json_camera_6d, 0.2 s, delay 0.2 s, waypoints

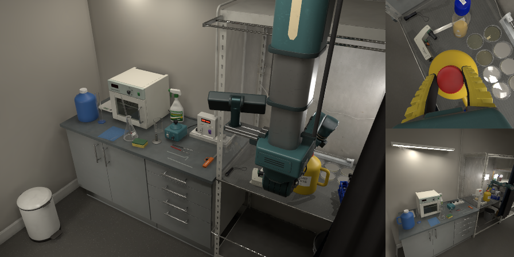R 638 132 1949, -26 67 70, 69 -37 62, 53. Base. Camera 1369, -1 -86 -51
{"arm": {"position": [0.638, 0.132, 1.949], "rotation": [-0.674, -0.644, 0.362, 0.690, -0.373, 0.621], "gripper": 0.053}, "base": [0.000, 0.000, 0.000]}

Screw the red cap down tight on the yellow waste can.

{"arm": {"position": [0.640, 0.139, 1.953], "rotation": [-0.359, -0.755, 0.549, 0.923, -0.198, 0.331], "gripper": 0.044}, "base": [0.000, 0.000, 0.000]}
